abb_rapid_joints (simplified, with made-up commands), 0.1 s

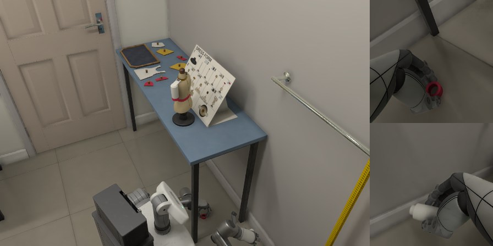R joints 31 26 -65 116 -8 -114 141, 559 -111 249, 46 19 -87, 41 -91 2, 28, tips 15 27 134, 26 71 136, 7 72 135, -11 47 60. L joints 7 32 -26 91 45 -47 -5, 550 269 23, -8 -16 -98, -89 45 0, 28, tips 15 -30 133, 26 -74 135, 7 -74 135, -11 -46 60. Torso joints 139. Base. Camera -345 -645 1916, 49 59 -64, 77 -64 -1
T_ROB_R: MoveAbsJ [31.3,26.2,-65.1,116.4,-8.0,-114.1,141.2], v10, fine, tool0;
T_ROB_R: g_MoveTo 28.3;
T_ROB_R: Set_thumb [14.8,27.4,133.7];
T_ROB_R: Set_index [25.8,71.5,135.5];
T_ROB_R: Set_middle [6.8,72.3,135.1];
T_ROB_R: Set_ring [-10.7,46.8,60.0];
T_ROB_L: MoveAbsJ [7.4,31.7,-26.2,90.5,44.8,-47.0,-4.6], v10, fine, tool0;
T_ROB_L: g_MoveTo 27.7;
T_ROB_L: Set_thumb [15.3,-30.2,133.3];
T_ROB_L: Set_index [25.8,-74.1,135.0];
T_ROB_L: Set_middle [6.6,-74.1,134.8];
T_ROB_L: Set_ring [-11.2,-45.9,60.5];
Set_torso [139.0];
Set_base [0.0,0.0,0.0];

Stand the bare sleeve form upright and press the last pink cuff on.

T_ROB_R: g_MoveTo 13.3;
T_ROB_R: Set_thumb [12.8,53.4,125.6];
T_ROB_R: Set_index [23.7,57.0,131.3];
T_ROB_R: Set_middle [6.0,60.2,130.3];
T_ROB_R: Set_ring [-10.6,46.2,60.2];
T_ROB_L: MoveAbsJ [6.8,33.2,-25.1,95.1,44.2,-49.9,-1.9], v200, fine, tool0;
T_ROB_L: g_MoveTo 13.1;
T_ROB_L: Set_thumb [16.3,-46.3,129.0];
T_ROB_L: Set_index [24.4,-66.0,133.1];
T_ROB_L: Set_middle [6.4,-66.7,132.2];
T_ROB_L: Set_ring [-11.2,-45.8,60.4];
Set_base [0.0,-0.1,0.0];
